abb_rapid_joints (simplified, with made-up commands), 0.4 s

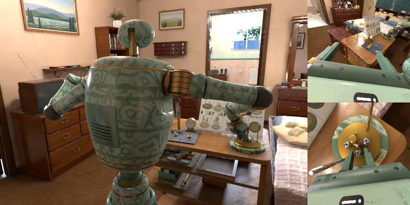R joints 80 60 -100 100 -157 75 69, 532 -390 58, 41 -26 -87, -54 -84 0, 30. L joints -38 35 78 123 -78 91 -85, 277 454 331, 77 -59 -26, -63 -77 -11, 110. Torso joints 319. Base. Camera -656 -623 537, 79 57 -23, 58 -82 -2
T_ROB_R: MoveAbsJ [80.0,60.1,-99.9,100.5,-157.0,75.0,68.9], v10, fine, tool0;
T_ROB_R: g_MoveTo 30.5;
T_ROB_L: MoveAbsJ [-37.9,34.8,78.4,122.7,-78.4,90.6,-85.0], v10, fine, tool0;
T_ROB_L: g_MoveTo 110.0;
Set_torso [319.0];
Set_base [0.0,0.0,0.0];

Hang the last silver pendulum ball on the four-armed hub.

T_ROB_R: MoveAbsJ [80.6,60.4,-99.7,101.1,-156.7,75.7,68.3], v10, fine, tool0;
T_ROB_R: g_MoveTo 29.9;
Set_base [0.0,0.1,0.0];
